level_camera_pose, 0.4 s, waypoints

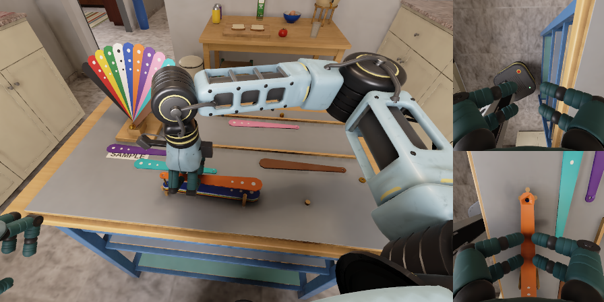R -80 392 269, -1 100 0, 11 0 99, 9, tips 19 -13 109, 19 12 109, -19 13 109, -19 -15 109. L -339 372 84, 0 100 0, 13 0 99, 28, tips 19 22 109, 19 -22 109, -19 -22 109, -19 22 109. Head -24 48. Camera 460, 0 74 67, 100 0 0
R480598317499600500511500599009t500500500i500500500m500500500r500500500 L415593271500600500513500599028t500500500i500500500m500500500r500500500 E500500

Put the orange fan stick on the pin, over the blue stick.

R480599317499600500511500599000t500505497i500493496m500493496r500506497
